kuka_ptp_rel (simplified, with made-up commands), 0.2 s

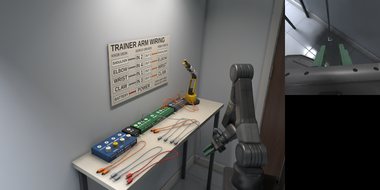R joints 71 41 117 71 51 -158, 283 -212 627, 69 25 -68, 40 -91 7, 30. Torso joints 220. Base. Camera 247 1079 1463, 32 -89 -34, -94 -33 -1

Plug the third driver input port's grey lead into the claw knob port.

PTP_REL {A1 -1.51, A2 1.68, A3 0.26, A4 2.39, A5 -0.91, A6 -1.51}
